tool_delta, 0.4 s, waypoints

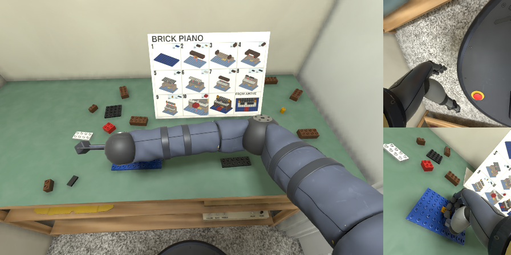R -178 522 316, -5 100 0, -3 0 100, 0, tips 18 38 106, 19 56 108, 6 44 74, -10 40 66, -22 39 59. L -270 985 -105, 24 66 -71, 47 -72 -51, 96, tips 15 12 123, 21 -106 124, 4 -106 125, -13 -107 122, -28 -104 102. Base. Head -2 51. Camera 1330, 0 77 64, 100 0 0

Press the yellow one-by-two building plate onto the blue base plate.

R499500500501500499502t500496500i500502500m500500500r500500500l501500500 L500500500500500500500 B500500500
